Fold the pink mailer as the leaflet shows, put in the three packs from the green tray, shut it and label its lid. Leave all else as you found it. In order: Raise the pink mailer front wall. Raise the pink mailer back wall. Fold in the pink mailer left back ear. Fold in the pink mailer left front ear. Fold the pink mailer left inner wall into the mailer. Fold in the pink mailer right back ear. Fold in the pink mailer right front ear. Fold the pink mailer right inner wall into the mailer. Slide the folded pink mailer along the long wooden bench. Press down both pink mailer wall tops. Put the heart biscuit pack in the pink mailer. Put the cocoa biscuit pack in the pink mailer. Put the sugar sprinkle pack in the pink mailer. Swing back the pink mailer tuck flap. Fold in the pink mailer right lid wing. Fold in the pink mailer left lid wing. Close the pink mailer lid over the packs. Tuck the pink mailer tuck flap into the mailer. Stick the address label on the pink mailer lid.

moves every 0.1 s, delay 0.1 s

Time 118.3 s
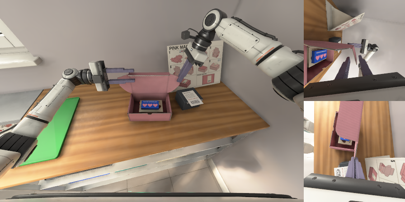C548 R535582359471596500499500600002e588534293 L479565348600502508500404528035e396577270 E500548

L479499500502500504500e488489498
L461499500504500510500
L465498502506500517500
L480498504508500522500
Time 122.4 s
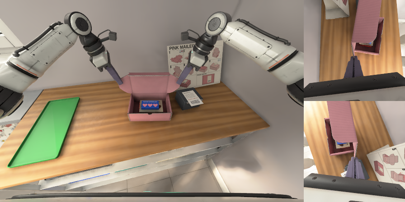C548 R534582354473596512540499592002e599536288 L459582353526596513541501409002e398544288 E500548

R493499490499525500500e505496497 L508499490499474500500
R493500490499525500500 L508500491499475499500
R492500491499526500500 L509500492499475499500
R491500492499526500500 L510500493499474500500
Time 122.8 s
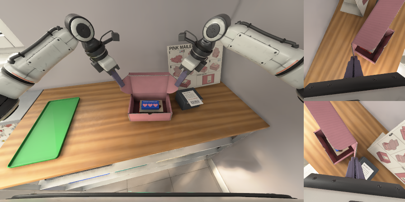C548 R531582349481596523576500566002e600535287 L462582348519596523576500435002e397545287 E500548

R490500494500525500500 L510500494500474500500
R489500494500525500500 L510500494500475500500
R489499495499526500500 L511500495499475499500
R489499496499526500500e484495509 L512499496499475499500
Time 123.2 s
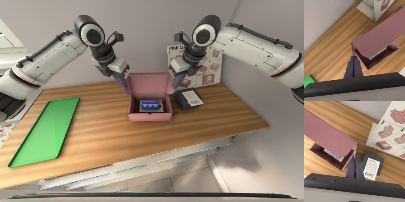C548 R526582346491596528595499531002e595534290 L467582346508596528595500470002e402546290 E500548

R489500498500525501500e482493509 L512500498500475500500e518494510
R489501498502524501500 L511501498502476500500e513488508
R494504493509515501500 L507504493509485499500e496495499
R498509488516505500500 L502509487516495499500
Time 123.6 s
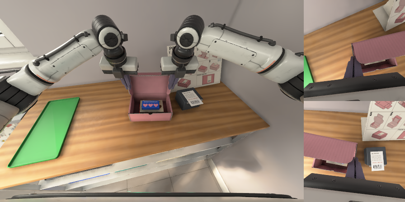C548 R522582345500595532600500500002e590533292 L471582345499595532600501501002e406543292 E500548

R500512484519500500500 L500512484519499500500
R501512485520500500500 L499513486520500500500
R501514487519500500500 L500515488519500501500
R500515489518500500500 L499516488518500501500
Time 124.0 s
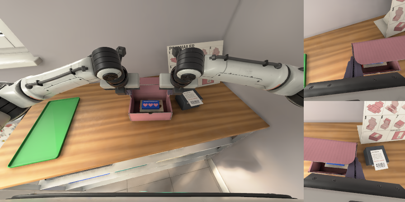C548 R522588339500580560600501499002e597539289 L471587339499580560600500502002e399550287 E500548

R500516490519500500500 L499517489519500500500
R500516491519501500500 L500517491520500500500
R500516493519501500500 L500517492519500500500
R500515494518500500500e492522499 L500517493518500500500
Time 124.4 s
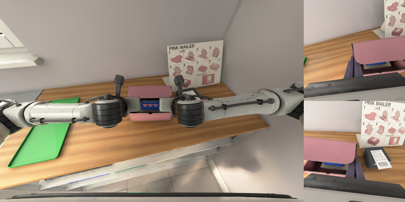C548 R522595334500559581600501499002e596549288 L471594334499558581600499502002e397560282 E500548

R500509496511500500500e494512500 L500511495511500500500
hold
hold
hold
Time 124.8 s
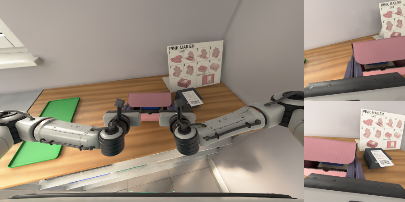C548 R522598333500547588600501500002e595552288 L471598333499547588600499502002e398564281 E500548

hold
hold
R500499501
hold
R500499501
hold
hold
L500501500500500500518
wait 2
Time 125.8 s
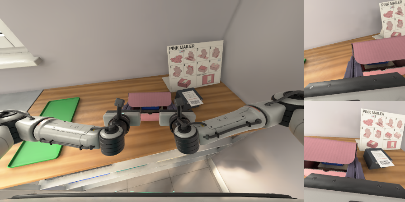C548 R522598333499547588600501500002e595552288 L471597333498547588600499502002e398564281 E500548

hold
hold
hold
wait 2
L500496494
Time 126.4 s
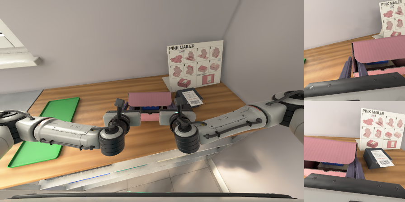C548 R522598333499548588600502500002e595552288 L471598332499547588600499502020e398564281 E500548

L500489480
L500487477
L499492486500499500500
L498497494500498500500
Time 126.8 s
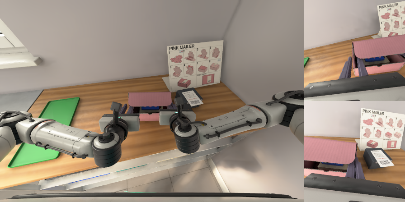C548 R522598333499548588600502500002e595552288 L471594325498547588600499503020e399565281 E500548

L496499497500498500500
L487499499500493500500
L474501500500487500500
L475495506495489498480
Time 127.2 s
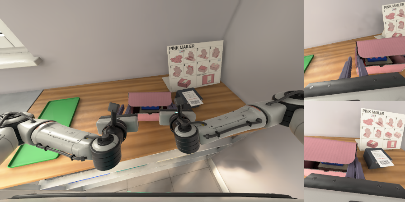C548 R522598333499548588600502500002e595552288 L465593324489547587599499513020e399567280 E500548

L486482516487498494500
L496473522481506490500e472467495
L500470522479509489500e472465494
L502471520480509489500e480471495
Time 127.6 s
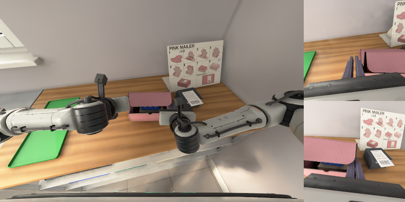C548 R522598333499548588600502500002e595552288 L461583333499569573599490511000e389555278 E500548

L502474518482508489500
L504479514486507491500
L507486509490506493500
L517492507492504495500
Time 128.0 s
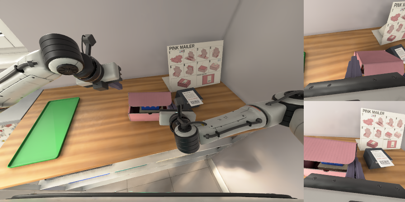C548 R522598333500548588600502500002e595552288 L464573339517583554597477503000e387548279 E500548

L531496507491504495500
L543499507491504495500
L546501506491504495500
L542507504493503496500
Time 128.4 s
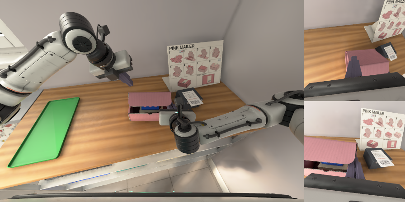C548 R522598333500548588600502500002e595552288 L480573342525587542596472501000e401547289 E500548

L535517503496502497500
L528523502
L522525502e512509503
L515519501
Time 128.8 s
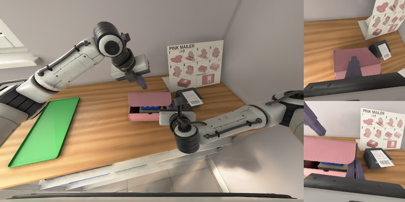C548 R522598333499548588600502500002e595552288 L493582343528588538595469501000e410551292 E500548

L507509500
hold
hold
R500499501502500500518
hold
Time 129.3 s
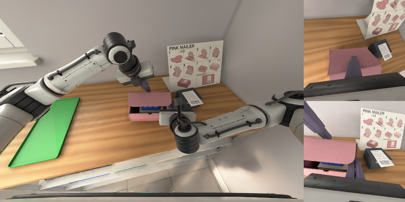C548 R522598333499548588600502500002e595552288 L495584343528588538595469501000e411552292 E500548

hold
hold
hold
hold
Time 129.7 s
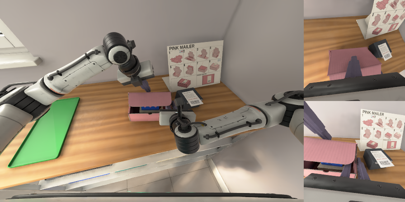C548 R522598333499547588600502500020e595552288 L495584343528588538595469501000e411552292 E500548

R500497492
R500490479
R501487476
R502492485500501500500
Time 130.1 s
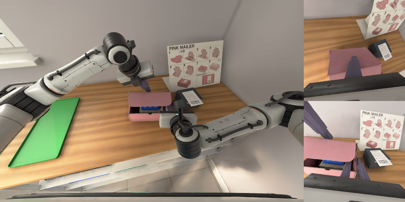C548 R522595328499547588600502500020e594553288 L495584343528588538595469501000e411552292 E500548

R503497494500502500500
R504499498500503499500
R512500499500507499500e497499503
R526501501500513500500
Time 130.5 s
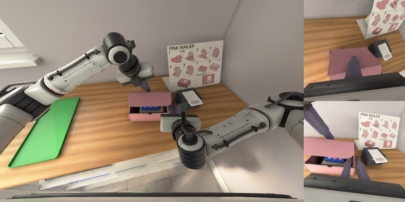C548 R524593325503547588600501496020e593554289 L495584343528588538595469501000e411552292 E500548

R526495507494511501480
R513483515485502503500
R502473519479494504500
R499470520477492505500
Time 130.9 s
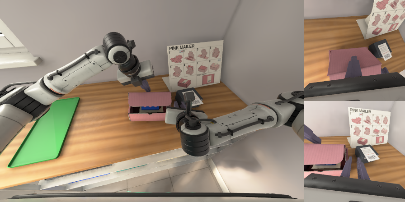C548 R532589329509560580599502487012e601546285 L495584343528588538595469501000e411552292 E500548

R498473517480492505500
R497479512484493505500
R497486508489495504500e503487498
R496491504493497502500e499488501
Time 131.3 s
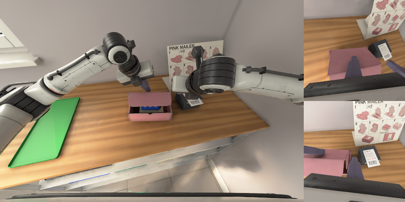C548 R531578336497580560600507496000e606537283 L495584343528588538595469501000e411552292 E500548

R491495498494498501500e494494505
R481496490494498501500e487495510
R471498482494498501500
R461499475495498501500
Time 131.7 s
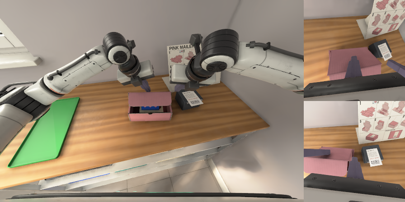C548 R525575333493585552600509499000e600534287 L495584343528588538595469501000e410552292 E500548

R457505472496499501500
R460512475497499501500
R471520481498499501500 L499501499
R487526489 L500503497
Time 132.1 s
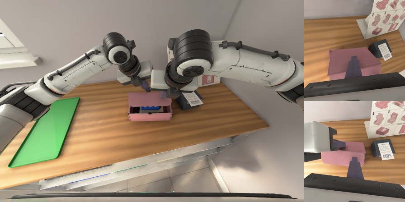C548 R507579322491588547599510501000e586536294 L495584343528588538595469501000e411552292 E500548

R497526493 L500504496
R500522494 L500504497
R499517496 L500502499
R500513501 L500502499
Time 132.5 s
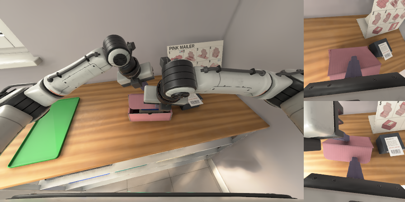C548 R505589319490588547599510501000e586542294 L495585342528588538595469501000e410553292 E500548

R500512504e502502499 L500502498
R501512506 L500503498
R502511506 L500503498
R503510506 L500504497
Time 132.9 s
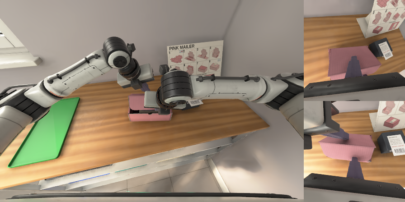C548 R505594321490588547599511501000e587544293 L495586341528588538595469501000e410554292 E500548

R504510506 L500504497
R504510505 L500505497
R503508503 L500506496
R502507502 L500507496
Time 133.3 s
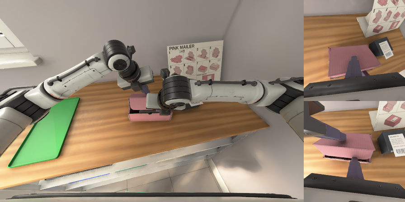C548 R507598323490588547599511501000e589546292 L495588340528588538595469501000e409555291 E500548

R502506500 L500508496
R501503499 L500509496
R501501498 L500509496
R500501497 L500509496
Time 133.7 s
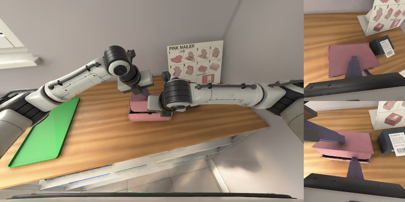C548 R508600322490588547599511501000e589547292 L495591338528588538595469501000e408557290 E500548

R500502498 L500508497
hold
hold
hold
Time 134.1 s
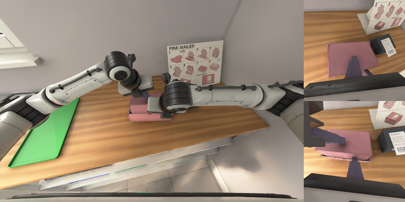C548 R508601322490588547599510501000e589547292 L495593337528588538595469501000e408557290 E500548

L500510498
R501499500 L500518496
R505493498 L500522495
R510487498501500500500 L500521497
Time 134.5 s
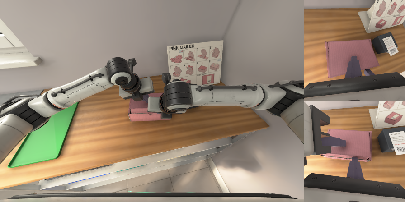C548 R509599321490588547599511501000e590546292 L495599336529588538595469501000e407561288 E500548

R519486505504500498500 L500517498
R530489515508501497500 L499510500
R540491526511501496500 L499495501499501501500
R546492533513501496530e535493478 L497482502500503502500
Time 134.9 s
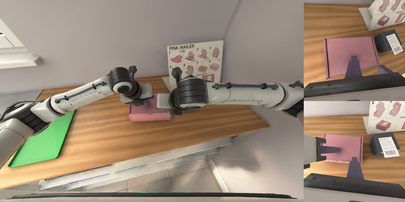C548 R521594327494582556600507501000e600544287 L495602335528588538595469500000e407562287 E500548

R549493536514501495500e536492475 L492479507502508503500
R546493534514501495500 L486484512504513505500
R528495521509500497500 L480488517505519507500
L476491520506523509500
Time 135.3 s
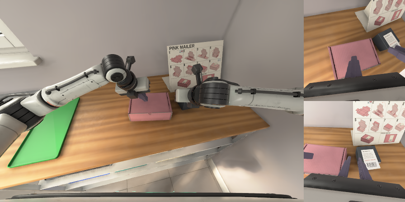C548 R539591340499571570600500501030e613541277 L489595340529588537595477480000e403556287 E500548

L473492521507525509500
L474492521507525509500
L475492521507525510500e489485497
L477492519507524509500
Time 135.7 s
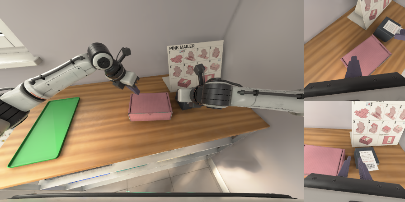C548 R539591340499571571600500501030e613542277 L478591349530589535583494444000e397551286 E500548

L485495512504514506500
L495499504
hold
L500500499500500500500
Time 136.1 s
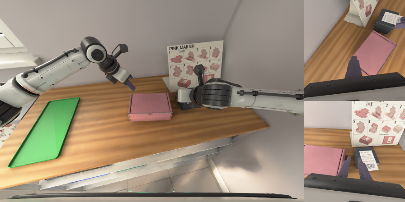C548 R539592340499571571600500501030e613542277 L474590352530589534575500434000e396549285 E500548

hold
L500500500
hold
hold
R500501500
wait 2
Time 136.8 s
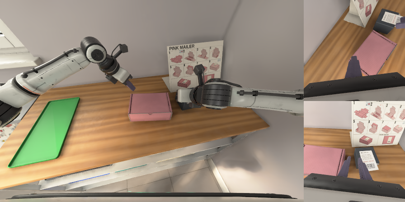C548 R539592340499571571600500501030e613542277 L474590352530589534575500434000e396549285 E500548

hold
R504497502505498497500
R510495505510495493500
R519498508514492489500
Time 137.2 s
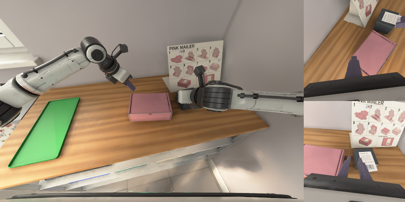C548 R542590342500563577600493506030e615542275 L474590352530589534575500434000e396549285 E500548

R528501511516491485500
R533502510517490483500
R535502507517489482500
R536501502516489481500
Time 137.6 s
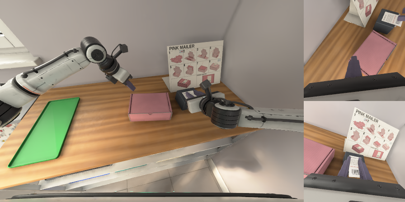C548 R555591345501545589593468515030e624545262 L474590352530589534575500434000e396549285 E500548

R535499497515489480500
R531497490514489480500
R526497484513489480500
R519498480512488479500
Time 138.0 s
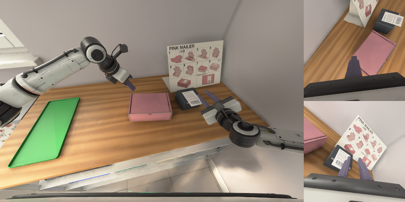C548 R569591341496525597576438520030e632543244 L474590352530589534575500434000e396549285 E500548

R513501478511487479500
R506505478510486479500
R500509480509486479500
R496513485509485480500
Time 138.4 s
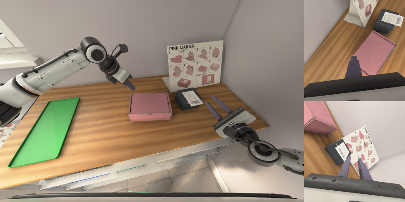C548 R572593332482514597547414521030e636541232 L474590352530589534575500434000e396549285 E500548

R494516490509484481500
R493517494508483481500
R492516498507483481500
R492514503506483482500
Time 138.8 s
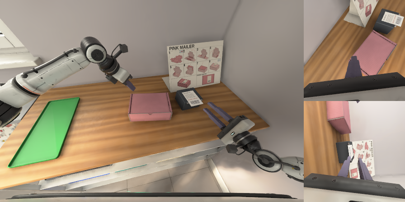C548 R569600329462511592514403518030e636541231 L474590352530589534575500434000e396549285 E500548

R492511506505483484500
R496506504503490490500
R499502501
R499499500
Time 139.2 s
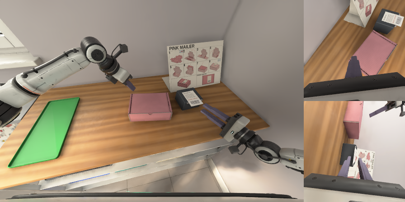C548 R567604330450514585496401514030e635541232 L474590352530589534575500434000e396549285 E500548

hold
hold
hold
R493502511
R485504521500501500500e495507525
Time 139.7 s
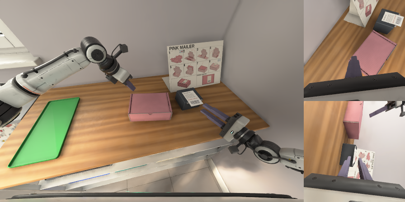C548 R567604331450514585496401514030e635542234 L474590352530589534575500434000e396549285 E500548

R484504521
R489503515500501500500
R494502507
hold
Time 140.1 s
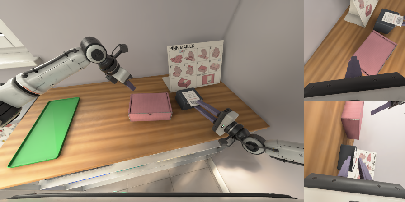C548 R561605339451514586497401514030e633545242 L474590352530589534575500434000e396549285 E500548

hold
R500500500500501500470
hold
hold
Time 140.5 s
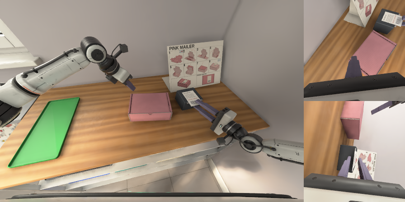C548 R561605339452514586497401514030e633545242 L474590352530589534575500434000e396549285 E500548

hold
hold
R500501500
R500500500
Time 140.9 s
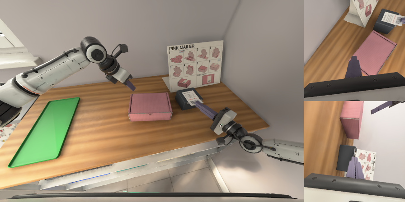C548 R561605339452513587497401513000e633545242 L474590352530589534575500434000e396549285 E500548

R500489501502500500500
R499476503505500501500
R499469506506500502500
R499471506505500502500 L500500500
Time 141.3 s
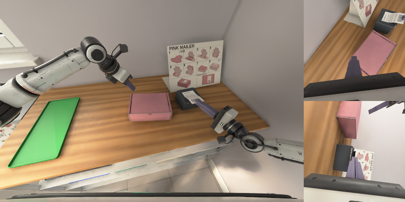C548 R560598340451509587498400509000e634543240 L474590352530589534575500434000e396549285 E500548

R499482504
R500494501
hold
hold
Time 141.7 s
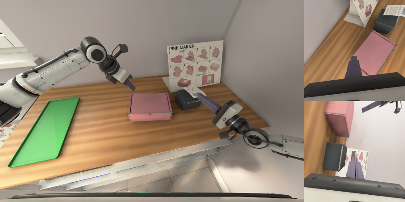C548 R560591341451505587499400506000e634542239 L474590352530589534575500434000e396549285 E500548

R494484505508503502500
R487470508514507505500
R479473508510508506500
R470483505504507505500e488511529
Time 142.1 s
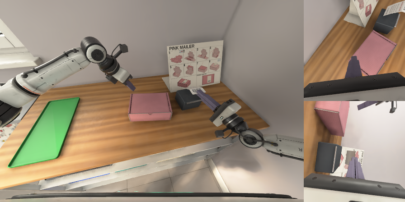C548 R556583344457492590504400493000e632546245 L474590352530589534575500434000e396549285 E500548

R456495497499505505500e484514535
R445504490495503505500e478520538
R441510484491502504500e473523538
R441512481489501502500e468524537
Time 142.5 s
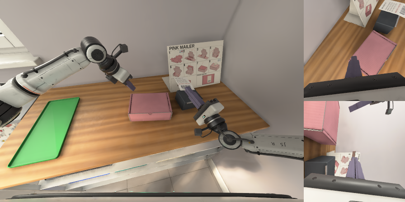C548 R536582342464493593511401496000e622554261 L474590352530589534575500434000e396549285 E500548

R440512479489500499500e462523538
R442509480490500497500e456522537
R452507486492501495500e457518531
R465506492494502494500e461513524
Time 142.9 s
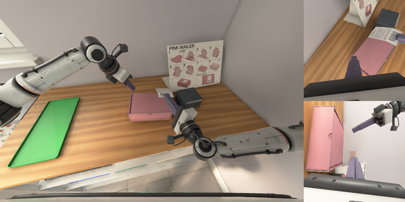C548 R510586333465508593509401512000e604563277 L474590352530589534575500434000e396549285 E500548

R479509497498503493500
R490511499501503494500
R496508500
R499502500500500499500
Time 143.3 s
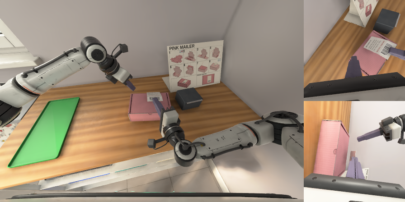C548 R502590332470513594500401514000e595568281 L474590352530589534575500434000e396549285 E500548

R500500500
hold
R500501500
R498505500500501500500 L502497500500501500500
